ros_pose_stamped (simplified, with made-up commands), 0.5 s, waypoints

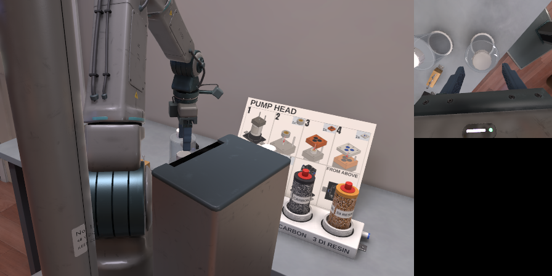R 306 -405 1026, 0 0 -100, -80 60 0, 71. Base. Camera -351 276 1497, 58 -69 -44, -75 -66 6
pose: {position: {x: 0.3063, y: -0.4052, z: 1.0264}, orientation: {x: -0.450, y: 0.893, z: -0.001, w: 0.000}}
gripper: {position: 0.0707}
base: {forward: 0.0000, left: 0.0000, turn_left: 0.000}

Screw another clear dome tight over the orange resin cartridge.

pose: {position: {x: 0.3072, y: -0.4094, z: 0.9732}, orientation: {x: -0.450, y: 0.893, z: -0.001, w: 0.000}}
